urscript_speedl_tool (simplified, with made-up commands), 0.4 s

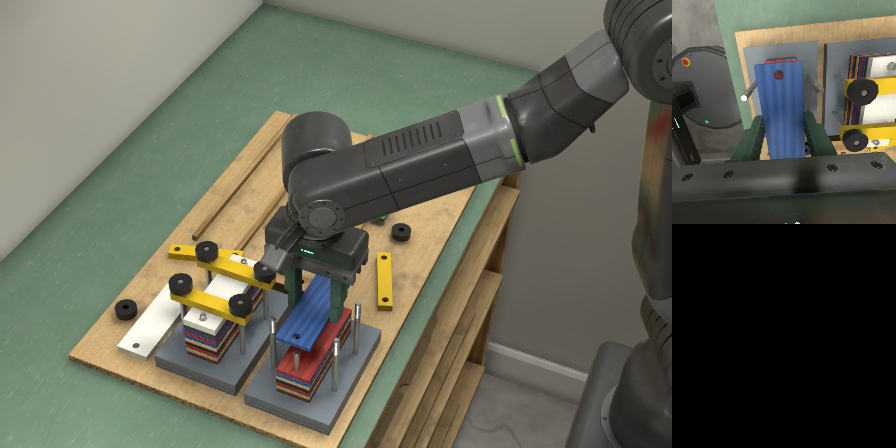R -1 866 829, 0 100 0, -92 0 40, 44. Base. Camera 1008, 2 66 75, 100 -3 0

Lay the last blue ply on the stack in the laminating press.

speedl(in_tool([0.000, -0.001, 0.005, 0.00, 0.00, 0.00]), a=5)
rq_move(179)
set_base([0.000, 0.000, 0.000])
